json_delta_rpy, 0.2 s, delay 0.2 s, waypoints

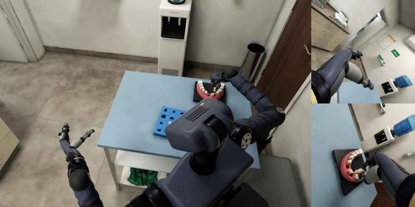R 442 -646 990, -4 -22 -98, 98 -18 0, 5, tips 15 32 124, 16 60 125, 6 45 63, -11 42 56, -22 42 51. L 510 217 1229, 58 -81 -5, -81 -58 5, 96, tips 15 12 123, 21 -106 124, 4 -106 125, -13 -107 122, -28 -104 102. Base. Camera -101 321 1997, 50 -43 -75, -64 -77 1

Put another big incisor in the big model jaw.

{"right": {"position": {"x": -4.6, "y": -16.1, "z": -10.2}, "rotation": {"roll": -0.2, "pitch": 0.3, "yaw": -5.6}, "grip": 0.00, "thumb": {"thumb_x": 3.0, "thumb_y": 17.0, "thumb_z": -6.0}, "index": {"index_x": 3.0, "index_y": -18.0, "index_z": -7.0}, "middle": {"middle_x": 0.0, "middle_y": 0.1, "middle_z": 0.0}, "ring": {"ring_x": -0.2, "ring_y": 0.2, "ring_z": -0.1}, "little": {"little_x": 0.8, "little_y": -1.0, "little_z": 0.6}}, "left": {"position": {"x": 0.2, "y": 0.1, "z": -0.1}}, "base": {"forward": 0.5, "left": -0.1, "turn_left": 0.0}}
